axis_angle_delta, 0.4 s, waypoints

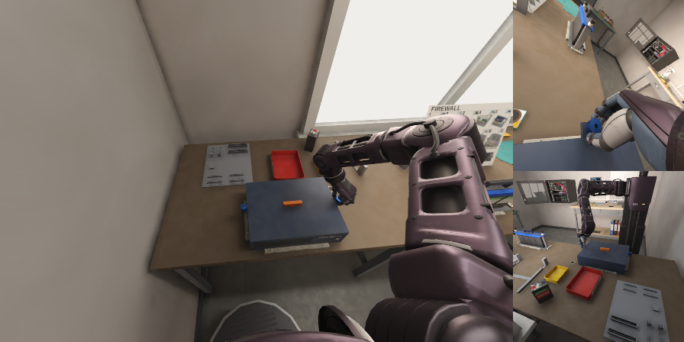R 416 -393 101, -1 -1 -100, -68 -74 1, 18, tips 12 23 104, 20 54 105, 5 53 106, -8 34 48, -18 34 43. Base. Head -12 48. Camera 129 -18 655, 65 -14 -74, -21 -98 0

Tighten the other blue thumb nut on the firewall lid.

position: 0.2 0.0 0.0; rotation: 0.10 -0.05 -0.99 4.2; gripper: 0.3; thumb: 0.4 1.6 -0.5; index: -0.1 -0.7 -0.2; middle: 0.0 -0.8 -0.3; ring: 0.0 0.1 -0.1; little: 0.0 0.0 0.0
base: 0.0 0.0 0.0
head: 0.2 0.6
